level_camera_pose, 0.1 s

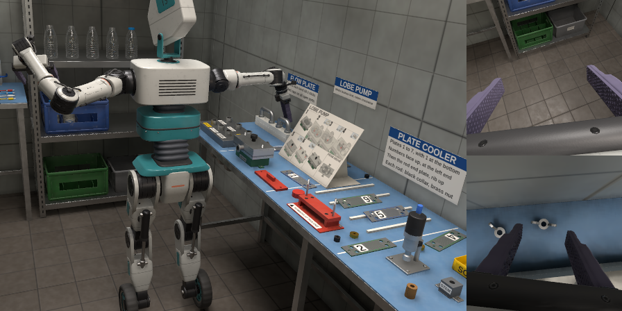R 388 751 2627, 33 94 8, 21 0 -98, 66. L -807 499 2027, -6 66 75, 98 -10 17, 128. Base. Camera 833, 3 36 93, 100 -9 0
R597688907533594508521500402066 L298625757494566575598490517128 B500500500

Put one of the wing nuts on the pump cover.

R597688907533594507521500402066
